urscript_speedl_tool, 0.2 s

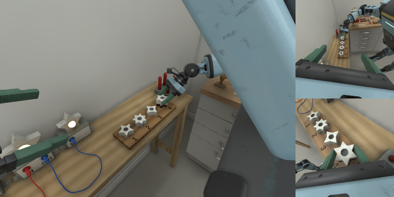R 71 504 631, -68 69 -22, -31 0 95, 60. L -194 196 197, 55 40 74, 66 34 -67, 110. Base. Camera 566, -1 62 78, 100 1 0

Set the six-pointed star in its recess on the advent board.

speedl(in_tool([-0.007, 0.002, 0.007, 0.00, 0.00, 0.00]), a=5) # right
rq_move(140) # right
speedl(in_tool([0.000, 0.000, 0.000, 0.00, 0.00, 0.00]), a=5) # left
rq_move(0) # left
set_base([0.000, 0.000, 0.00])
